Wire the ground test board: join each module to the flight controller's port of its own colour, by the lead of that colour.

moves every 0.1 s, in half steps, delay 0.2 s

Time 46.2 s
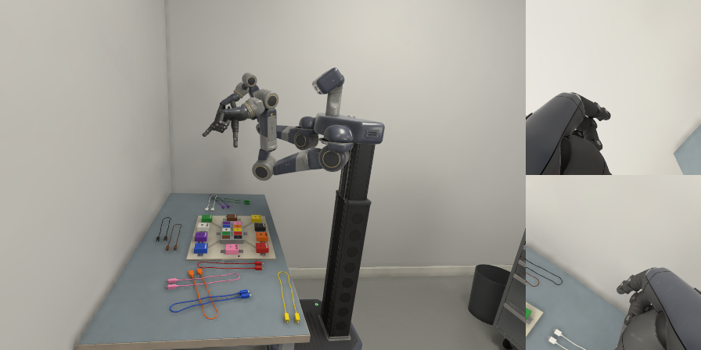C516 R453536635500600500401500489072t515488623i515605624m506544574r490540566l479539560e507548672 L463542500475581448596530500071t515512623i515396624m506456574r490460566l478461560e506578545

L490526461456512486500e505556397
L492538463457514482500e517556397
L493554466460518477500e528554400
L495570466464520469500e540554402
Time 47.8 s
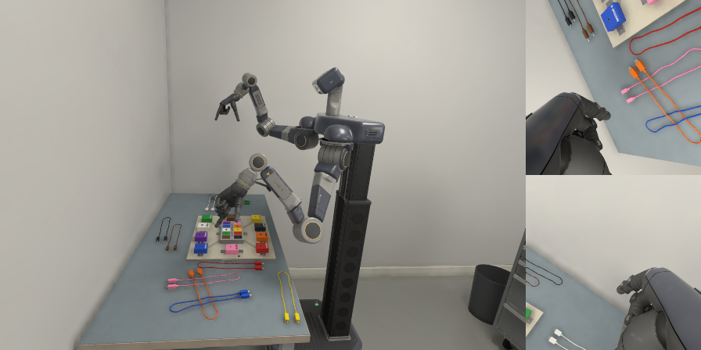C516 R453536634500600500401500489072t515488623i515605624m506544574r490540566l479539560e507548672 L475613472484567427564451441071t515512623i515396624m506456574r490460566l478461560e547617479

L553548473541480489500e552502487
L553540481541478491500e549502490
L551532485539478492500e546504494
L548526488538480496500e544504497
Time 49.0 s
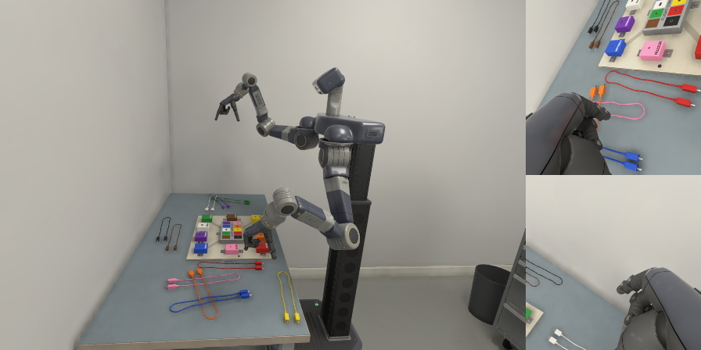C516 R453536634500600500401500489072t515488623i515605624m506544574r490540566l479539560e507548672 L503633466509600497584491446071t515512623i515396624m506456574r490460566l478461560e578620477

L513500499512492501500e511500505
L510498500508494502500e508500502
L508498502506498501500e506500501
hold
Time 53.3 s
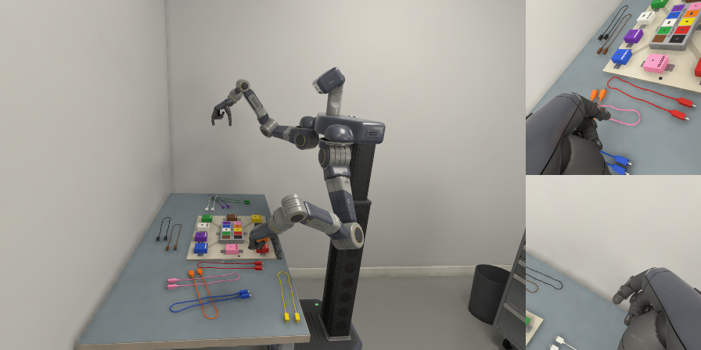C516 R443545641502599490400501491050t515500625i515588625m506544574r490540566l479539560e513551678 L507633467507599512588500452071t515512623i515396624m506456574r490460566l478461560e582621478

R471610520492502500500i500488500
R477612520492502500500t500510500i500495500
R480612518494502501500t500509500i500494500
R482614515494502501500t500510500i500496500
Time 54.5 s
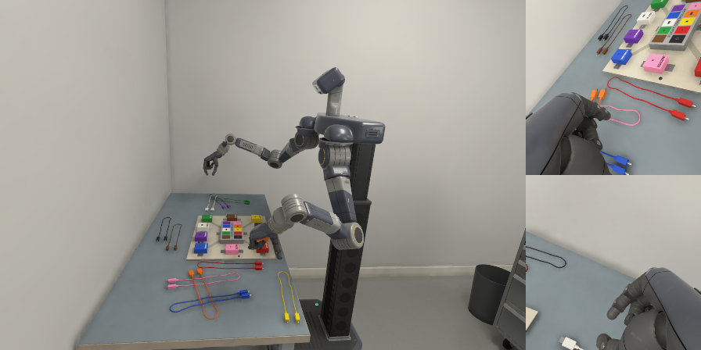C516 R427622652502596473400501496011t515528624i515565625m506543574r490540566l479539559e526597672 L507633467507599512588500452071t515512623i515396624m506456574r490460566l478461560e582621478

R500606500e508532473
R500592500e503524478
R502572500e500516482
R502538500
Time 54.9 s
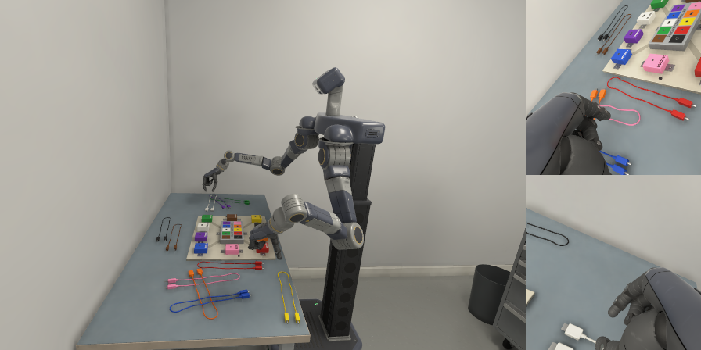C516 R426647653501596473400500496014t515526625i515568625m506543575r490540567l479539560e528606666 L507633467507599512588500452071t515512623i515396624m506456574r490460566l478461560e582621478

hold
hold
hold
hold
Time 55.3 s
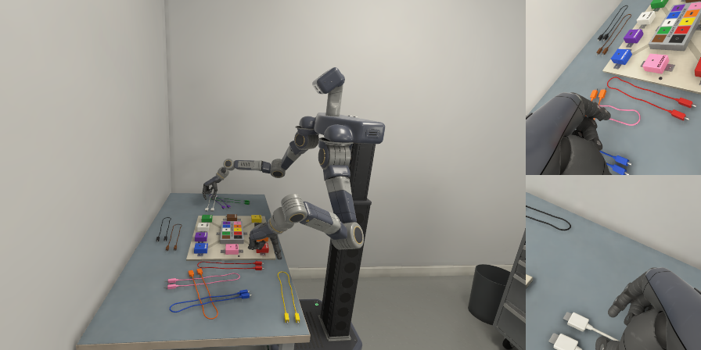C516 R426657653501596473400500496014t515526625i515568625m506543575r490540567l479539560e529608663 L507633467507599512588500452071t515512623i515396624m506456574r490460566l478461560e582621478

R502498500
hold
R504496501
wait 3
R496508489
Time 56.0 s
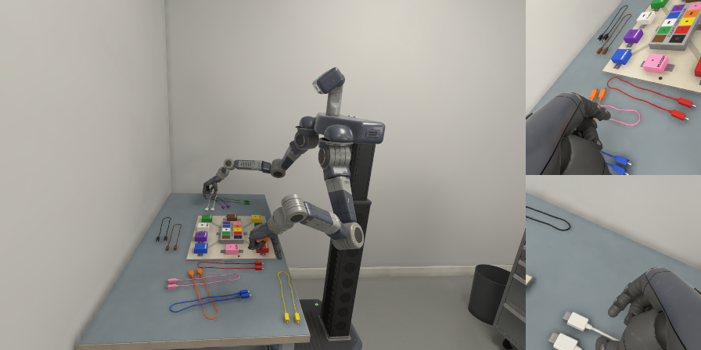C516 R426657653501596473400500496014t515526625i515568625m506543575r490540567l479539560e529608663 L507633467507599512588500452071t515512623i515396624m506456574r490460566l478461560e582621478

R493520478
R492532472
R492538474
R493540478
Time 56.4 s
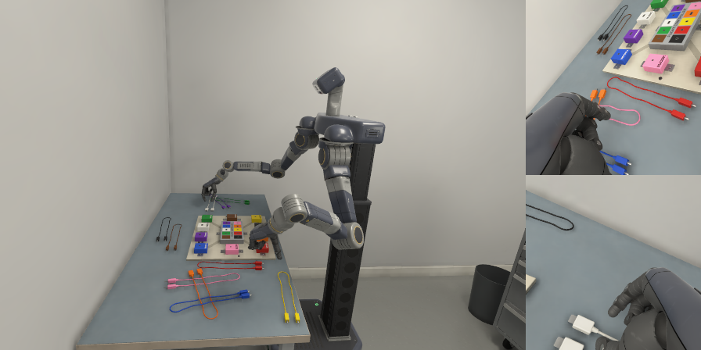C516 R425660650501596473400500496014t515526625i515568625m506543575r490540567l479539560e528609662 L507633467507599512588500452071t515512623i515396624m506456574r490460566l478461560e582621478

R495540485
R498532491
R501522496
R502512500
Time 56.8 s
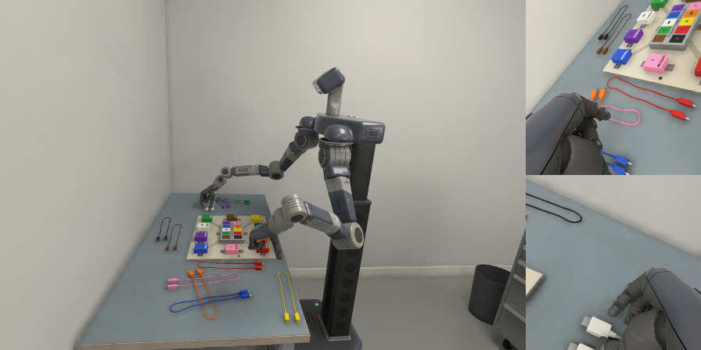C516 R423669645501596473400500496014t515526625i515568625m506543575r490540567l479539560e525610658 L507633467507599512588500452071t515512623i515396624m506456574r490460566l478461560e582621478

hold
Rt499499500
hold
hold
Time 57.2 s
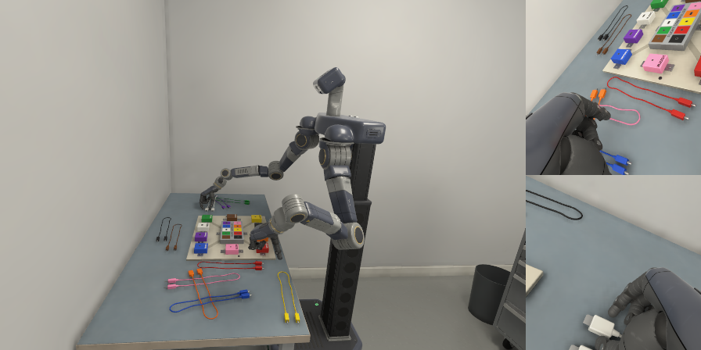C516 R423671645501596473400500496014t516527624i515568625m506543575r490540567l479539560e525610657 L508633467507599512588500452071t515512623i515396624m506456574r490460566l478461560e582621478

Rt499504500i500496500
Rt499505500
Ri500495500
Rt499506500i500495500
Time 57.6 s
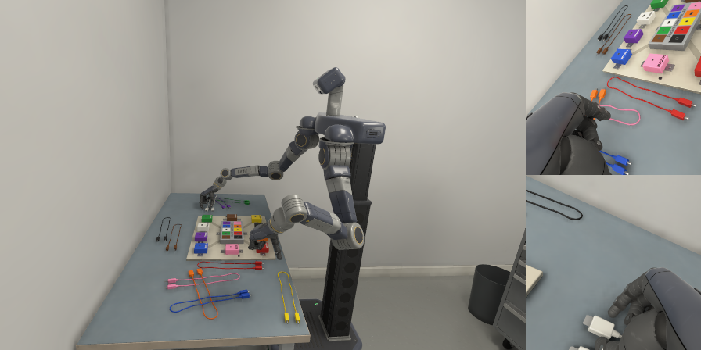C516 R423671645501596473400500496013t516526625i515566625m506543575r490540567l479539560e524610657 L507633467507599512588500452071t515512623i515396624m506456574r490460566l478461560e582621478

Rt499506500i500495500
Rt499507499i501495500
Rt499508499i501495500
Rt499509499i501495500
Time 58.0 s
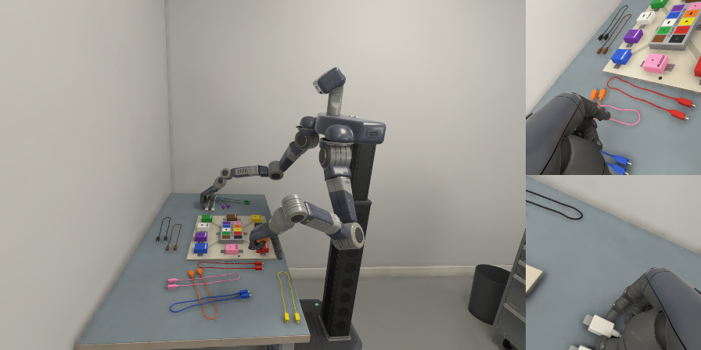C516 R423670645501596473400500496009t516527625i515560626m506543575r490540567l479539560e524610657 L508633467507599512588500452071t515512623i515396624m506456574r490460566l478461560e582621478

Rt499507498i500496498r500500499l500500499
Rt500512496i501491496m500500497r500500497l500500498
Rt501517494i502486494l500500497
Rt501518495m500500497r500500497l501500497
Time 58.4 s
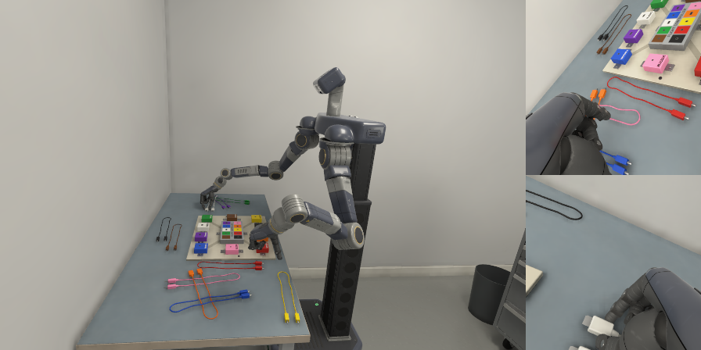C516 R423670645501596473400500496007t516529625i516558626m506543575r490540566l479539560e524610657 L508633467507599512588500452071t515512623i515396624m506456574r490460566l478461560e582621478

R502502498t501517495m500500497r500500497
R503486495502498500500m500500497r500500497l501501497
R505466489508498500500m500500497r500500497
R506450473526498502500t501512497i502491497m500500497r500500497l500500498
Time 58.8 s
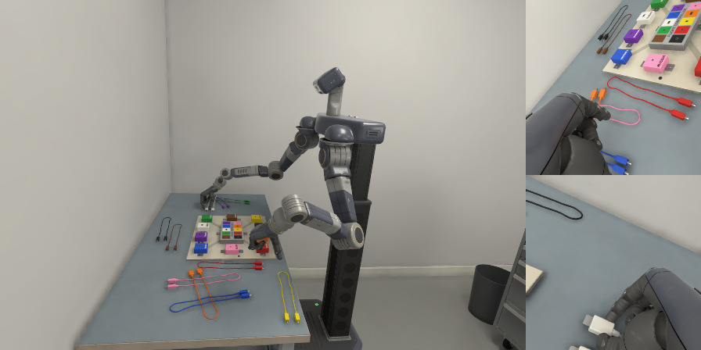C516 R423670645502596473400500496005t516530624i516558625m506544570r490540562l479539556e524610657 L507633467507599512588500452071t515512623i515396624m506456574r490460566l478461560e582621478

R510448455544496504500t500510498i501492498m500500497r500501497l500500498e504496511
R511462443552496503500t501512497i502490497m500500497l500500498
R509478441556496504500t501513497i502488496m500500497r500501498l500501498
R509490441556496504500t501514496i502486495m500500497r500501498
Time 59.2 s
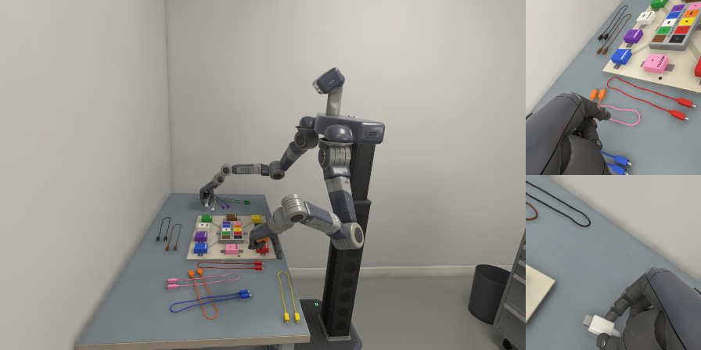C516 R424661639501600497400500493006t515531625i516559626m507544567r490540559l479540553e526610659 L507633467507599512588500452071t515512623i515396624m506456574r490460566l478461560e582621478

R508500446554496506500t501515495i502484494l500501499
R507506459544496506500t502515495m500501498r499501499l500501499
R507510471532498503500t501513496i502487495r499501499
R503508486516500502500t501508498i501492497l500501499
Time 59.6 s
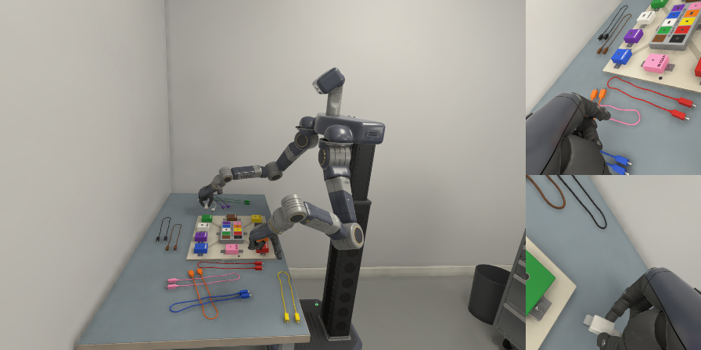C516 R425659627496593537401500490005t515531625i516559626m507544564r490541557l478541551e521610653 L507633467507599512588500452071t515512623i515396624m506456574r490460566l478461560e582621478

R503502497t501507499i501493498m500500501r500501500l500501500
R502498502500500500500r500501501l501500501
hold
R502502502m500500501r500500501
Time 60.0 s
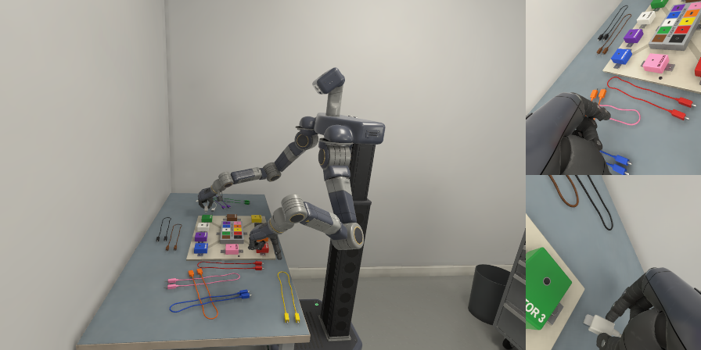C516 R426661625495588547401500490006t516530625i516559626m507545563r490542556l478542551e518611650 L507633467507599512588500452071t515512623i515396624m506456574r490460566l478461560e582621478

R500512500
R498522500
R498526498e493498494
R498522498
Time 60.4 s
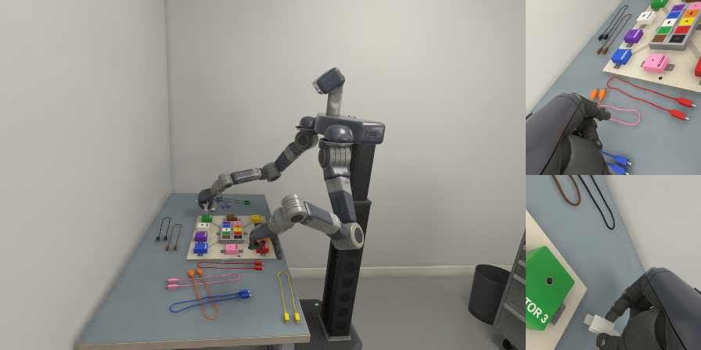C516 R425662625495588547401500490006t516531625i516559626m507545564r490542557l479541552e518611649 L507633467507599512588500452071t515512623i515396624m506456574r490460566l478461560e582621478

R501508494
R503498486496500501500
R503492484492500500500
R503490484490500500500
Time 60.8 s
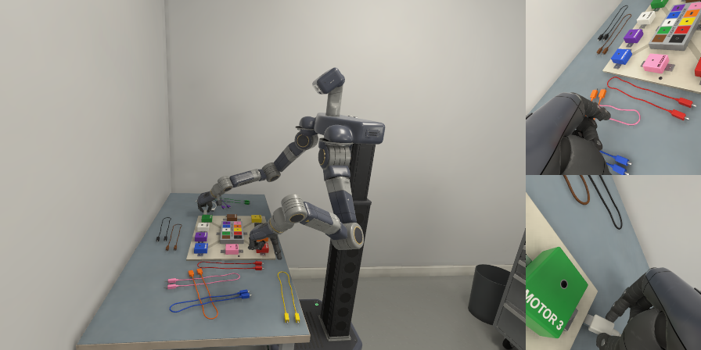C516 R425666623495588547401500490006t516531625i516559626m507545564r490542557l479541552e518611648 L507633467507599512588500452071t515512623i515396624m506456574r490460566l478461560e582621478

R503492484490500498500
R503496484492500498500
R503498488494500501500
R503498497
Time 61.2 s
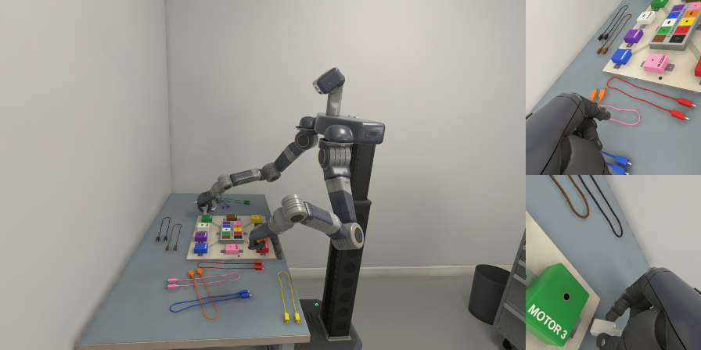C516 R425665620496591540401500490006t516530625i516559626m507545564r490542557l479541552e518611648 L507633467507599512588500452071t515512623i515396624m506456574r490460566l478461560e582621478

hold
hold
hold
hold
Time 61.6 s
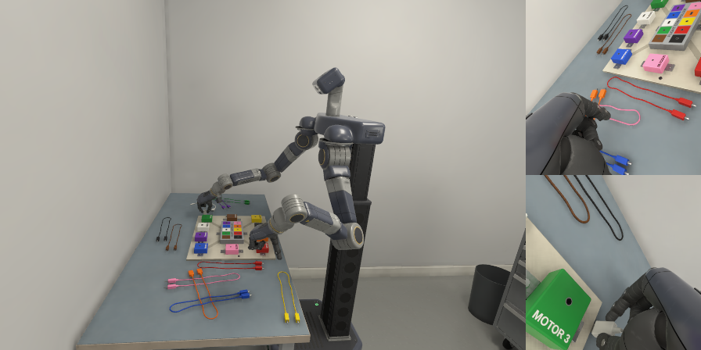C516 R426665619496592539401500490006t516530625i516559626m507545564r490542557l479541552e518611648 L507633467507599512588500452071t515512623i515396624m506456574r490460566l478461560e582621478

hold
R502500500
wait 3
R502480500500496500500t502509498i502490497
R503460497502488500500
R509450477504472501500m500500499r500501499
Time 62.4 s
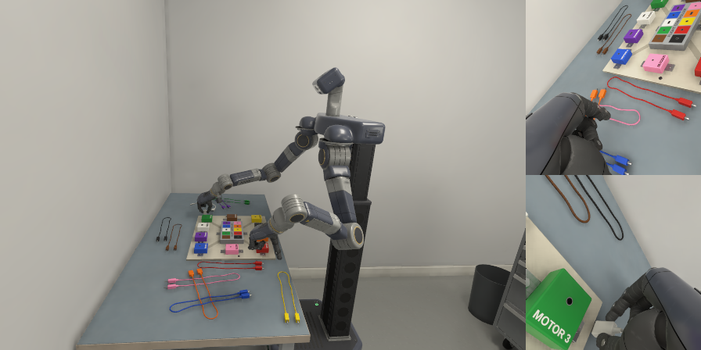C516 R426665619496592539401500490006t516530625i516559626m507545564r490542557l479541552e518611648 L507633467507599512588500452071t515512623i515396624m506456574r490460566l478461560e582621478

R513450458504454501500t501509497l500500499e504486528
R516458446503442503500e503484531
R516470444505438505500t500511497i501489496e504484530
R515480444505438505500t501513496i502487495r500500499
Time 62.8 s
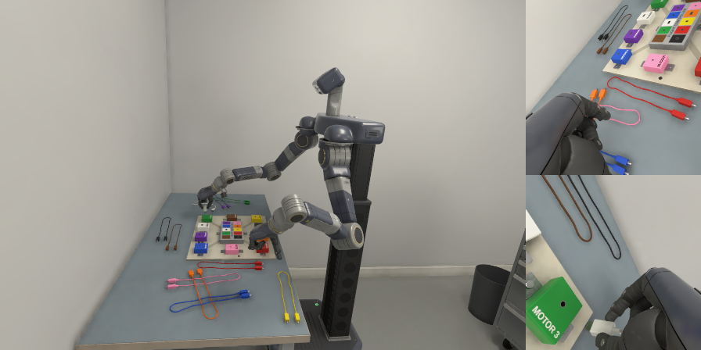C516 R427655613487591539405500469006t517530625i516559626m507545564r490543557l479541552e519610652 L507633467507599512588500452071t515512623i515396624m506456574r490460566l478461560e582621478

R515486444503438505500t501515496i502485495m500500499
R515490444503438505500t501517495i503484494
R516492444501438504500t502519494i503482493
R516496444501436506500t501520494i503481492e471450522
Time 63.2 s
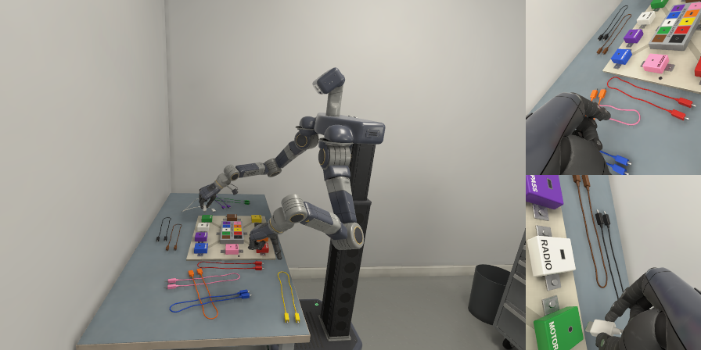C516 R429650600466589531430499428006t516530625i516558625m507545563r490543556l478541551e519606658 L507633467507599512588500452071t515512623i515396624m506456574r490460566l478461560e582621478

R514500448501436506500e464446516
R511504449499440506500e465458502
R511506451499444506500e472480488
R508510463499454504500
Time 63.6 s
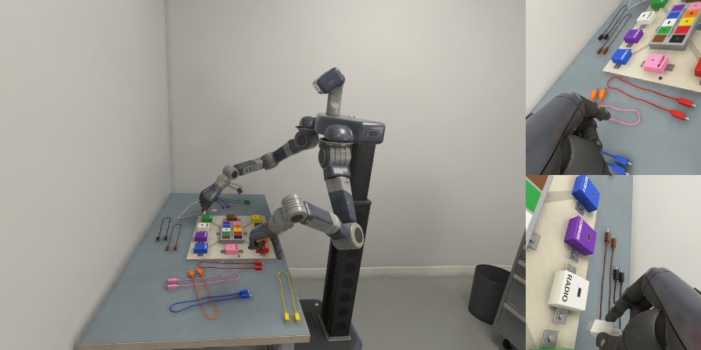C516 R431649588453587515466498406005t516531625i516558625m507545563r490543556l478541551e514596663 L507633467507599512588500452071t515512623i515396624m506456574r490460566l478461560e582621478

R506512473497468503500
R505508485498482502500t502517495i503484494
Rt501511497i502490496
Rt500509498i501491497
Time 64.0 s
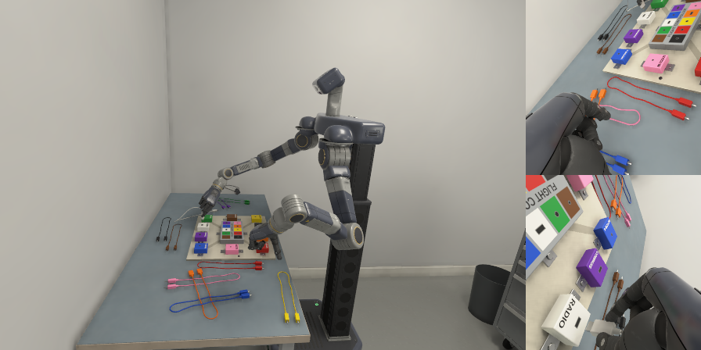C516 R433652577448585494506497400005t516531625i516558625m507545563r490543556l478541551e510595659 L507633467507599512588500452071t515512623i515396624m506456574r490460566l478461560e582621478

Ri501491497
R502500500500500502500
R503508503500496510500
R503518505500492516500
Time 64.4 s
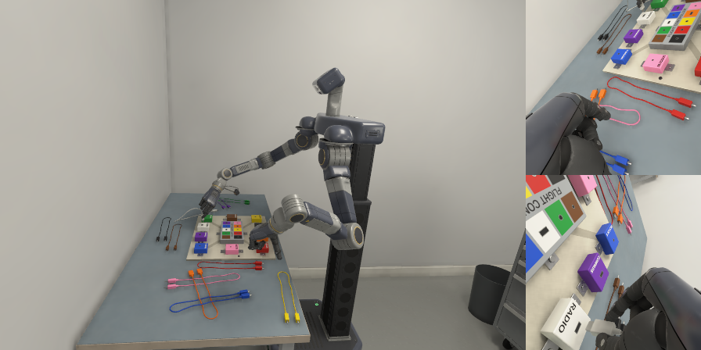C516 R433652577448585492509496400006t516530625i516558625m507545563r490543556l478541551e510596659 L507633467507599512588500452071t515512623i515396624m506456574r490460566l478461560e582621478

R503520503498490518500
R503516503498492516500
R502510502500496510500
R500506500
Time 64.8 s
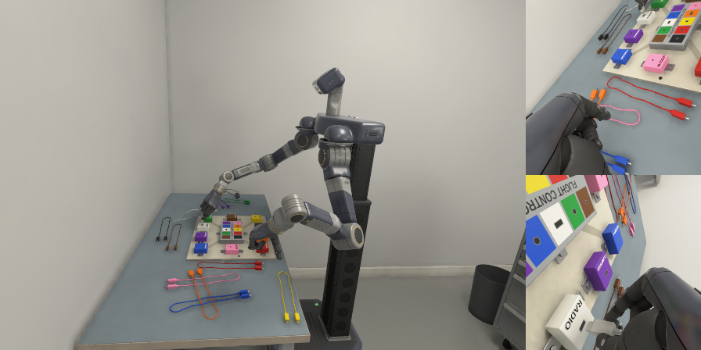C516 R433655577440579489514497401006t516530625i516559625m507545563r490543556l478541551e514600659 L507633467507599512588500452071t515512623i515396624m506456574r490460566l478461560e582621478

R500504500
R502502500
R502504500500502500500
R502504500498504500500
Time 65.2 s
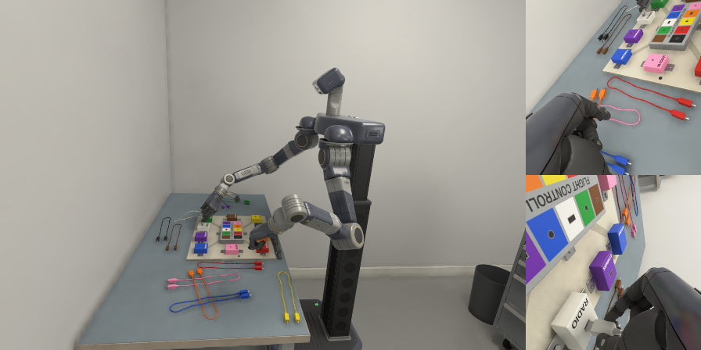C516 R432657577437576488516498401006t516530625i516559625m507545563r490543556l478541551e515602658 L507633467507599512588500452071t515512623i515396624m506456574r490460566l478461560e582621478

R502504500490504498500
R501504504484502498500t502511497i502489496
R502504502t503513496i502487495e509510496
R502504500504500501500t504515495i503485494e487486501
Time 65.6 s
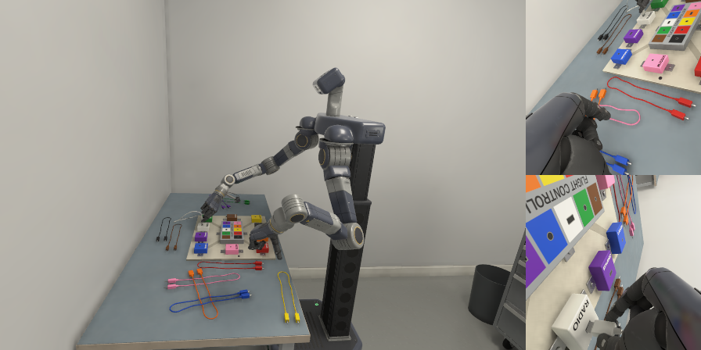C516 R432658577437576487514494401006t515530625i516559625m507545563r490543556l478541551e517604658 L507633467507599512588500452071t515512623i515396624m506456574r490460566l478461560e582621478

R501506496520500500500t504517495i503484494e466464505
R501504496528502502500t503519494i503482493
Rt503520494
R502504502500502500500
